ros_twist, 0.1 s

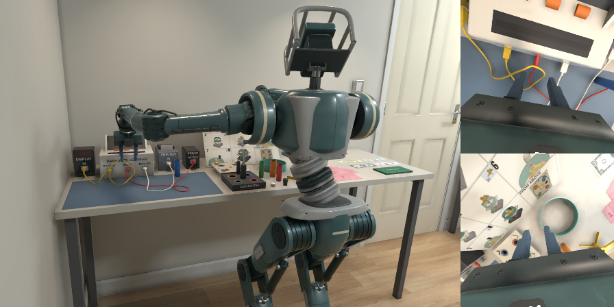R 484 -18 184, 23 -13 -97, -49 -87 0, 28. L 439 615 104, 26 1 -97, 0 -100 -1, 43. Base. Camera -909 644 460, 91 -33 -24, -33 -94 3

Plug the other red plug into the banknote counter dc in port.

right_twist: {linear: {x: 0.000, y: 0.000, z: 0.000}, angular: {x: 0.00, y: 0.00, z: 0.00}}
right_gripper: {position: 0.028}
left_twist: {linear: {x: -0.204, y: -0.116, z: 0.146}, angular: {x: 0.04, y: -0.03, z: -0.07}}
left_gripper: {position: 0.083}
cmd_vel: {linear: {x: 0.000, y: 0.000}, angular: {z: 0.00}}
